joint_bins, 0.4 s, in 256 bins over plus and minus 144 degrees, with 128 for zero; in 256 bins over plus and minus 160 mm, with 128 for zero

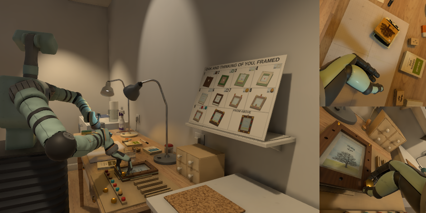R joints 28 56 -50 120 45 -99 119, 423 -258 48, 0 1 -100, 91 -41 -1, 14, tips 14 24 105, 18 52 106, 3 50 105. L joints 62 67 -87 128 54 -88 -86, 446 241 112, 90 -15 -42, 33 -41 85, 13, tips 10 -16 105, 17 -43 105, 3 -42 105. Torso joints 269. Base. Camera 198 -1168 445, 41 91 -9, 91 -41 -1

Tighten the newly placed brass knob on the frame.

127 125 130 127 130 120 135 2 128 128 128 128 128 128 128 128 128 128 128 128 128 128 128 128 42 128 128 128 128 128 128 128 128 128 128 128 128 128
